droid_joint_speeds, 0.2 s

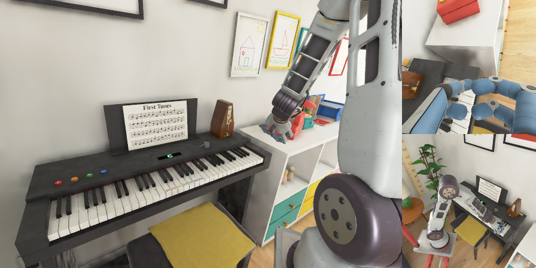R joints 71 18 132 44 -15 88, 451 -535 879, 4 -66 -75, -89 32 -33, 0, tips 0 0 147, 18 12 109, -18 11 108, -18 -11 108. Torso joints 300. Base. Camera 496 288 1189, 31 -86 -40, -93 -37 6

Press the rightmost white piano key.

[0.04, -0.13, 0.04, 0.18, 0.08, -0.22, 1.00, 0.000, 0.000, 0.000, 0.000, 0.000, 0.000, 0.000, 0.000, 0.000, 0.000, 0.000, 0.000, 0.000, 0.000, 0.000, 0.00]
